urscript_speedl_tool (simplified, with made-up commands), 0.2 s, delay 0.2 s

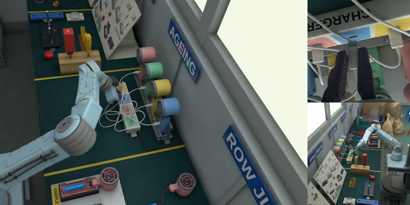R 0 962 820, 60 77 22, -31 -2 95, 15. Base. Camera 1033, 13 77 63, 99 -16 0

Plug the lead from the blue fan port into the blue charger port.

speedl(in_tool([0.009, 0.028, -0.006, 0.10, -0.01, -0.03]), a=5)
rq_move(255)
set_base([0.000, 0.000, 0.00])
